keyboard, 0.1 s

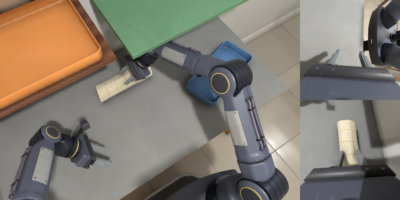R -114 853 496, -61 78 -11, -49 -26 83, 39. L -166 815 151, 63 78 -6, 45 -42 -79, 60. Base. Camera 916, -1 91 41, 100 1 0

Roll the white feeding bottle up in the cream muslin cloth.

R> d1 f3 w1 z40
